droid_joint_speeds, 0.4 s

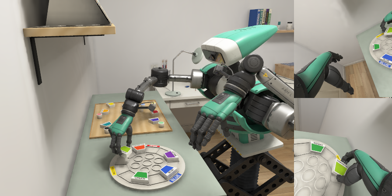R joints 106 15 -93 82 80 -55 26, 577 104 80, 0 0 -100, 70 71 0, 40, tips 15 19 124, 23 74 126, 6 74 125, -10 42 56, -22 42 51. L joints 123 106 -65 135 92 -100 43, 336 386 256, 0 0 -100, -96 -29 0, 96, tips 15 12 123, 21 -106 124, 4 -106 125, -13 -107 122, -28 -104 102. Torso joints 185. Base. Camera 585 939 570, -12 -94 -32, -99 14 -2

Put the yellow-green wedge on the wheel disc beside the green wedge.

[-0.06, -0.53, -0.06, -0.41, -0.19, -0.01, 0.36, 0.73, -0.004, 0.000, -0.002, 0.000, 0.000, 0.000, 0.000, 0.000, 0.000, 0.000, 0.000, 0.000, 0.000, 0.000, 0.000, -0.01, 0.01, -0.01, 0.01, -0.01, 0.01, 0.01, 0.00, 0.000, 0.000, 0.000, 0.000, 0.000, 0.000, 0.000, 0.000, 0.000, 0.000, 0.000, 0.000, 0.000, 0.000, 0.000, 0.005, 0.000, 0.000, 0.000]
